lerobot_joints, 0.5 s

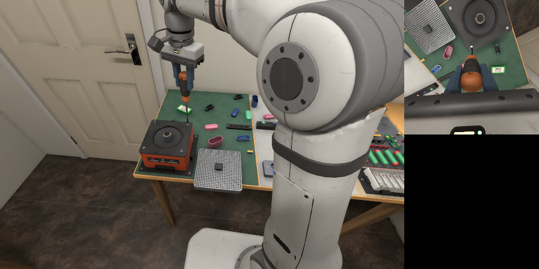R joints -34 13 83 0 83 56, 475 282 272, 0 0 -100, 37 93 0, 31. Torso joints 352. Base. Head 8 48. Camera 2 161 579, 66 9 -74, 14 -99 0
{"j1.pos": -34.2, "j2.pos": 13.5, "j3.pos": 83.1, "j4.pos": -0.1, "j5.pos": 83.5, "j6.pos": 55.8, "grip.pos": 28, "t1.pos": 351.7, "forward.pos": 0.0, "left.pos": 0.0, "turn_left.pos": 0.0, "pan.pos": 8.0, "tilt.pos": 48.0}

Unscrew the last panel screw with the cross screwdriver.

{"j1.pos": -34.1, "j2.pos": 13.3, "j3.pos": 83.4, "j4.pos": 0.1, "j5.pos": 83.3, "j6.pos": 122.4, "grip.pos": 20, "t1.pos": 351.7, "forward.pos": 0.0, "left.pos": 0.0, "turn_left.pos": 0.0, "pan.pos": 8.0, "tilt.pos": 48.0}
